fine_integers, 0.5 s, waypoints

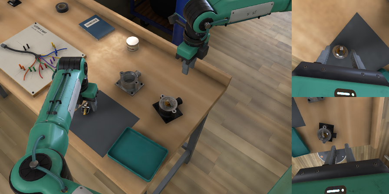R 544 -173 181, 0 1 -100, 17 -99 -1, 26. L 742 135 29, -1 0 -100, -78 -63 0, 58. Camera 212 307 823, 43 -38 -82, -66 -75 0
54450,-17330,18133,-31223,-2607,14,2552,74193,13546,2853,-28367,13488,111,5790

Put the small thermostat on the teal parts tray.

54432,-17314,18150,-31241,-2599,28,2552,74149,13555,2287,-28367,13481,79,1790
